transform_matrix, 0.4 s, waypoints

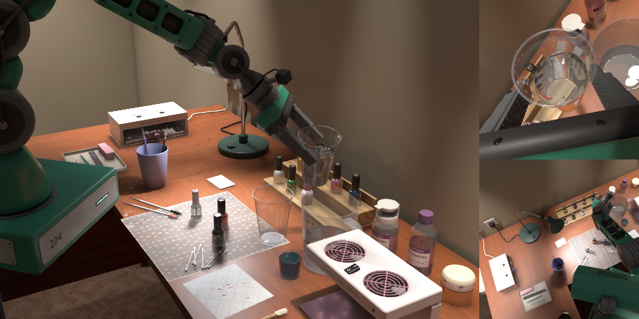R 564 368 225, 66 17 -73, 3 -98 -20, 78. Camera 766 -790 713, -28 87 -40, 95 30 -1
matrix: 0.748 0.034 0.662 0.564 -0.110 -0.979 0.175 0.368 0.654 -0.203 -0.729 0.225; gripper: 0.078

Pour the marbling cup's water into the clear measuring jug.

matrix: 0.754 -0.169 0.635 0.588 -0.421 -0.866 0.269 0.360 0.505 -0.470 -0.724 0.217; gripper: 0.074
